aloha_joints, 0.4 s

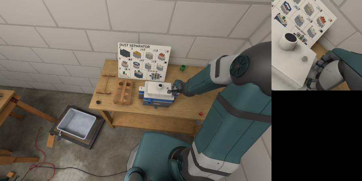R joints -10 21 138 -16 0, 486 88 151, 1 0 -100, 98 17 1, 30, tips 21 27 123, 21 70 125, 4 73 125. Torso joints 709. Base. Head 21 58. Camera 4 197 826, 49 19 -85, 35 -94 0
[-0.169, 0.368, 2.403, -0.284, -0.006, 0.31, 0.021, 0.027, 0.123, 0.021, 0.070, 0.125, 0.004, 0.073, 0.125, 0.709, 0.000, 0.000, 0.000, 0.360, 1.017]

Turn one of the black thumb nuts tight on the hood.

[-0.074, 0.359, 2.420, -0.283, 0.000, 0.33, 0.015, 0.023, 0.124, 0.021, 0.071, 0.125, 0.004, 0.068, 0.124, 0.709, 0.000, 0.000, 0.000, 0.360, 1.017]
